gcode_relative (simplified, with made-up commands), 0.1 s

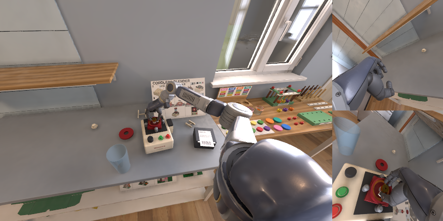R 594 -276 152, 0 0 -100, 63 78 0, 30, tips 15 24 124, 23 70 126, 6 69 125, -10 41 65, -21 40 58. L 481 318 334, 34 3 -94, -94 -8 -34, 15, tips 17 -25 106, 17 -68 108, 6 -44 74, -10 -40 66, -21 -39 59. Base. Head -33 39. Camera 105 -47 655, 65 -42 -64, -54 -84 0

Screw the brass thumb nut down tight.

T1 G91 G1 X0.7 Y0.1 Z0.1 A0.1 B0.0 C10.6 S30.0
